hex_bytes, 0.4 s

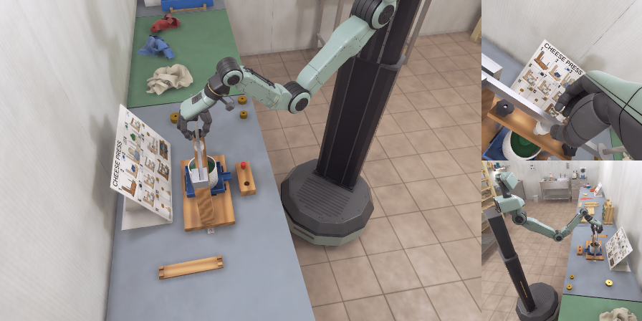R -179 829 853, -4 100 0, -99 -4 -15, 27, tips 19 33 148, 30 79 150, 8 79 150, -13 49 79. Base. Camera 1969, -2 75 66, 100 3 0

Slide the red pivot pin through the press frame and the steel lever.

7F58067D3800800800C50800800800800800800800800800800800800800800800
